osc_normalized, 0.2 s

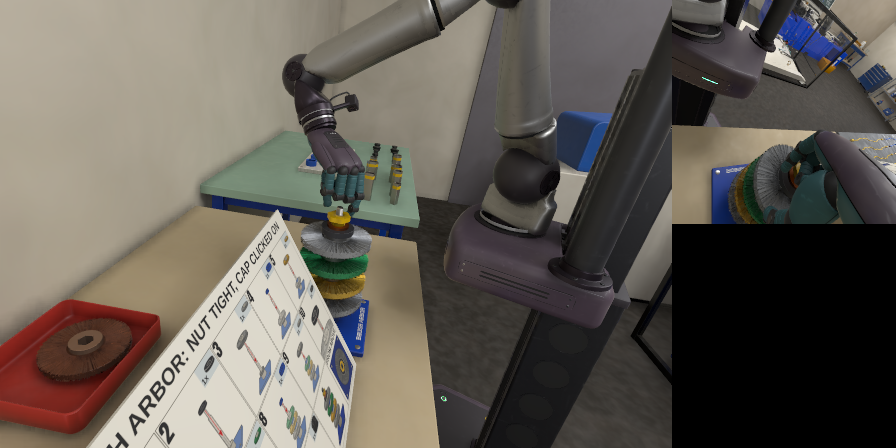R 339 229 227, 0 0 -100, -95 32 0, 29, tips 15 16 124, 15 75 125, 7 44 74, -10 40 66, -21 39 60. Base. Camera 61 796 478, 40 -82 -41, -87 -49 11

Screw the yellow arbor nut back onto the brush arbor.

[-0.037, 0.206, 0.012, 0.000, 0.000, 0.000, 0.39, 0.000, 0.000, 0.000, -0.005, 0.007, 0.001, 0.000, 0.000, 0.000, 0.000, 0.000, 0.000, 0.000, 0.000, 0.000, -0.002, -0.001, 0.001]
